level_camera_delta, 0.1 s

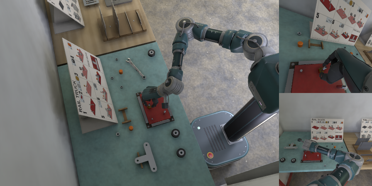R 43 1198 488, -4 99 -15, -97 -1 25, 14, tips 14 21 124, 16 56 126, 6 44 65, -10 42 57, -21 41 52. Base. Camera 1245, 0 91 42, 100 0 0

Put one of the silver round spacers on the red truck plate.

R506462509500494500514t501492500i499517500m500499505r500500504l500500503 B500500500
